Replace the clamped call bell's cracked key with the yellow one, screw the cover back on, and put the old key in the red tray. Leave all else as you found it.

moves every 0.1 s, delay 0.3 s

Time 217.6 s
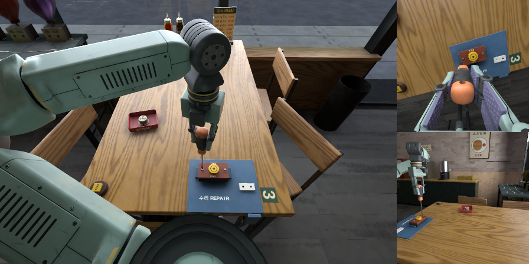C550 R503598327500600500600500493030e424544283 E500550

R501506499499450500500e500502502
R500504500500489500500e498512506
R499502500500531500500e496524511
R499502501500550500500
R499502501500553500500
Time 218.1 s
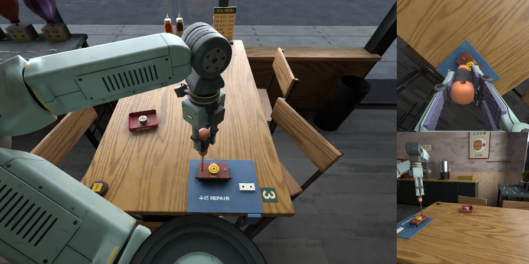C550 R503599326500600500563500578030e423546284 E500550

R499502501500554500500e500512506
R499502501500555500500e500502501
R499502501500555500500e500495497
R500502501500554500500e500502501
R500502501500554501500e500500501
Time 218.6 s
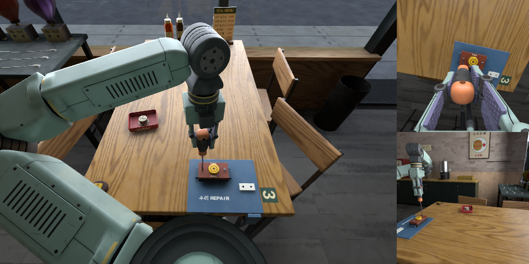C550 R503599327500600500600500509030e423555289 E500550

R500502501500555501500e500501502
R500502501500555500500e501500501
R500502501500555500500e501497500
R501502501500555501500e500500502
R501502501500555501500e501497501
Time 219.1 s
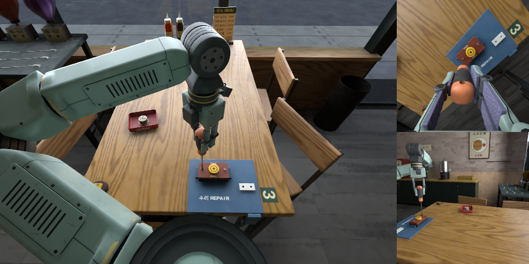C550 R503599327500600500560500420030e423555289 E500550

R501502501500556500500e501503503
R500502500500555500500e500502501
R501502500501555500500e500502501
R501502500501551500500e501497499
R501502500500533501500
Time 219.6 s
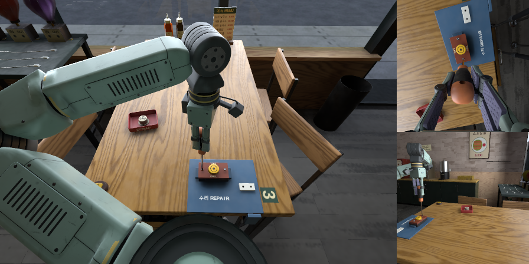C550 R504599328500600500464500407030e423555290 E500550

hold
R500502500500504500500
hold
hold
R500502500500522500500e501497499
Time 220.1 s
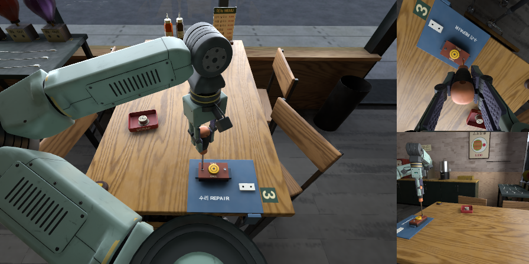C550 R504599327500600500414500449030e423554290 E500550

R500502500500544500500e500501500
R501502499500552500500e500502501
R501502499501549500500e500502501
R500502500501533500500
R500502500500514500500
